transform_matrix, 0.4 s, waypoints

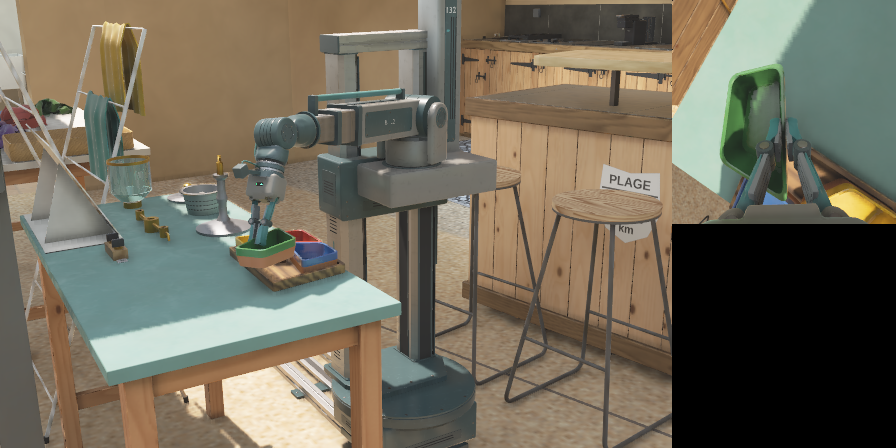R 363 -588 889, 30 -36 -88, -84 -54 -7, 5. Base. Camera 1823 -1164 1368, -85 44 -28, 47 88 -3
matrix: 0.450 -0.840 0.303 0.363 -0.762 -0.538 -0.360 -0.588 0.466 -0.069 -0.882 0.889; gripper: 0.005
base: 0.000 0.000 0.000

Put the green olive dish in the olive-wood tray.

matrix: 0.794 -0.402 0.456 0.333 -0.386 -0.913 -0.133 -0.571 0.470 -0.070 -0.880 0.888; gripper: 0.000
